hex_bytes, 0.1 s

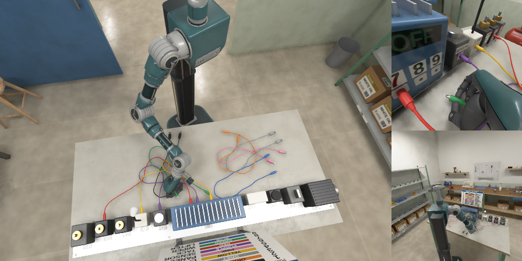R -94 1140 110, 22 91 -35, -84 0 -54, 2, tips 18 34 106, 19 56 108, 6 45 63, -10 44 55, -22 42 51. Base. Camera 1142, 1 92 39, 100 -1 0

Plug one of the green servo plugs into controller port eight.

7ED807814800800800FFF800800800800800800800800800800800800800800800800800800
